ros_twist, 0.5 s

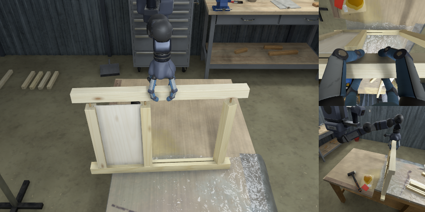R 567 73 461, 6 1 -100, 62 78 4, 54, tips 0 -35 146, 34 -2 146, -3 35 146, -35 3 146. Base. Camera 1402 131 1100, -76 -6 -64, -8 100 -1

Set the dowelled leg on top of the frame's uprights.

twist: {linear: {x: -0.003, y: 0.000, z: -0.023}, angular: {x: -0.01, y: 0.05, z: 0.00}}
gripper: {position: 0.039}
thumb: {thumb_x: 0.000, thumb_y: 0.000, thumb_z: 0.000}
index: {index_x: 0.000, index_y: 0.000, index_z: 0.000}
middle: {middle_x: 0.000, middle_y: 0.000, middle_z: 0.000}
ring: {ring_x: 0.000, ring_y: 0.000, ring_z: 0.000}
cmd_vel: {linear: {x: 0.000, y: 0.000}, angular: {z: 0.000}}
